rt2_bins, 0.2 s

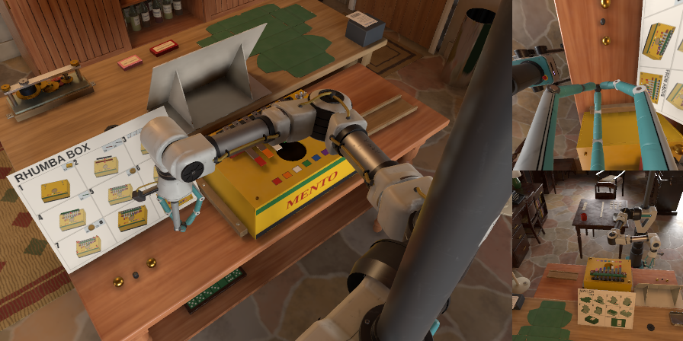R 526 7 908, 1 1 -100, 78 -63 0, 10, tips 0 -11 199, 10 6 199, -10 6 199. Base. Camera -12 245 1759, 49 -44 -76, -66 -75 0

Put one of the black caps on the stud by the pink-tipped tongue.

0 136 91 136 127 129 134 255 128 128 128 128 128 128 128 128 128 128 128 128
